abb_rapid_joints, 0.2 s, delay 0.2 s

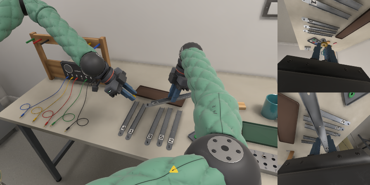R joints 88 12 -93 70 108 -91 -107, 845 105 147, -32 9 -94, -25 -97 0, 23. L joints 115 53 -125 133 51 -50 -127, 682 161 194, 57 -26 -78, 62 76 20, 21. Torso joints 655. Camera 445 -411 679, 33 72 -61, 88 -47 -8
T_ROB_R: MoveAbsJ [88.4,12.1,-93.2,70.3,108.0,-91.5,-107.4], vmax, fine, tool0;
T_ROB_R: g_MoveTo 23.5;
T_ROB_L: MoveAbsJ [115.4,53.0,-124.9,133.1,51.2,-49.9,-126.6], vmax, fine, tool0;
T_ROB_L: g_MoveTo 21.1;
Set_torso [654.7];

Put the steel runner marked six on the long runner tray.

T_ROB_R: g_MoveTo 0.0;
T_ROB_L: MoveAbsJ [114.2,51.5,-122.7,129.9,60.9,-50.5,-119.7], vmax, fine, tool0;
T_ROB_L: g_MoveTo 16.2;
